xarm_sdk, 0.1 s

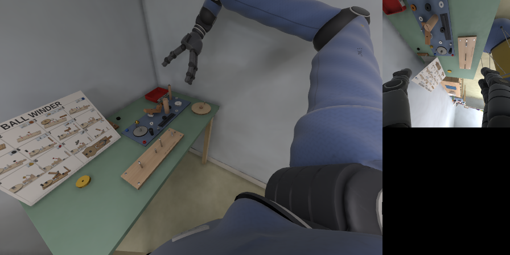R 733 -270 333, -8 66 -75, -94 -31 -17, 152, tips 0 -92 177, 15 90 178, -15 90 178. Base. Camera 128 -44 577, 63 -32 -70, -45 -89 0
arm.set_servo_cartesian([733.0, -270.4, 332.6, -167.0, 39.6, -63.6])
arm.set_gripper_position(850)
arm.move_thumb(0.0, -91.8, 176.7)
arm.move_index(15.2, 90.2, 178.2)
arm.move_middle(-15.2, 90.2, 178.2)
base.move(0.0, 0.0, 0.0)

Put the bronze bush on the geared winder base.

arm.set_servo_cartesian([758.0, -255.8, 313.3, -167.5, 36.7, -61.1])
